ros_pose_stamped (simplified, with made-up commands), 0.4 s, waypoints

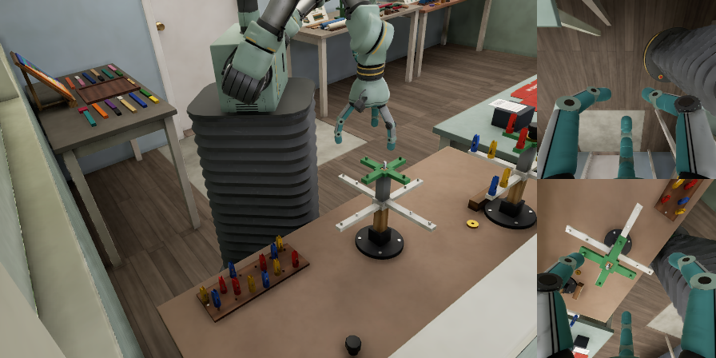R 370 -298 363, 0 0 -100, -71 71 0, 129, tips 0 -72 147, 63 36 146, -63 36 146. L 370 300 364, 0 0 -100, -25 -97 0, 50, tips 0 33 146, 28 -17 146, -29 -17 147. Base. Camera 336 -1186 829, -21 81 -55, 98 19 -10
right_pose: {position: {x: 0.3700, y: -0.2980, z: 0.3633}, orientation: {x: -0.383, y: 0.924, z: -0.001, w: 0.001}}
right_gripper: {position: 0.1291}
right_thumb: {thumb_x: 0.0000, thumb_y: -0.0724, thumb_z: 0.1467}
right_index: {index_x: 0.0629, index_y: 0.0360, index_z: 0.1465}
right_middle: {middle_x: -0.0630, middle_y: 0.0362, middle_z: 0.1465}
left_pose: {position: {x: 0.3702, y: 0.2997, z: 0.3641}, orientation: {x: 0.992, y: -0.128, z: -0.001, w: 0.000}}
left_gripper: {position: 0.0502}
left_thumb: {thumb_x: 0.0000, thumb_y: 0.0332, thumb_z: 0.1465}
left_index: {index_x: 0.0283, index_y: -0.0168, index_z: 0.1462}
left_middle: {middle_x: -0.0287, middle_y: -0.0166, middle_z: 0.1467}
base: {forward: 0.0000, left: 0.0000, turn_left: 0.000}

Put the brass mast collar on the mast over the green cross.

right_pose: {position: {x: 0.3692, y: -0.2975, z: 0.3636}, orientation: {x: -0.383, y: 0.924, z: -0.001, w: 0.001}}
right_gripper: {position: 0.1294}
right_thumb: {thumb_x: 0.0000, thumb_y: -0.0717, thumb_z: 0.1467}
right_index: {index_x: 0.0631, index_y: 0.0360, index_z: 0.1464}
right_middle: {middle_x: -0.0632, middle_y: 0.0362, middle_z: 0.1464}
left_pose: {position: {x: 0.3690, y: 0.3000, z: 0.3646}, orientation: {x: 0.992, y: -0.128, z: -0.001, w: 0.000}}
left_gripper: {position: 0.0500}
left_thumb: {thumb_x: 0.0000, thumb_y: 0.0335, thumb_z: 0.1464}
left_index: {index_x: 0.0281, index_y: -0.0169, index_z: 0.1463}
left_middle: {middle_x: -0.0281, middle_y: -0.0167, middle_z: 0.1460}
base: {forward: 0.0019, left: 0.0000, turn_left: -0.014}
